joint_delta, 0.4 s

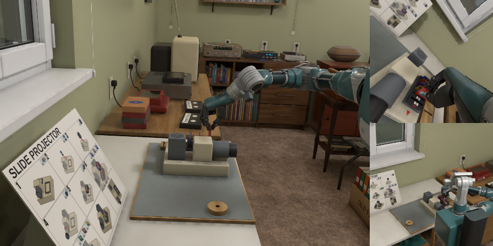R joints 71 68 -72 120 48 -66 43, 550 -240 145, 15 -14 -98, 98 18 13, 0, tips 15 39 124, 24 51 125, 6 52 125, -10 43 56, -22 42 51. Torso joints 575. Camera 460 1011 555, 14 -94 -31, -99 -16 4

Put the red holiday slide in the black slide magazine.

R496492498489493495509500t502515494i498492496m499493496r500500500l500500500
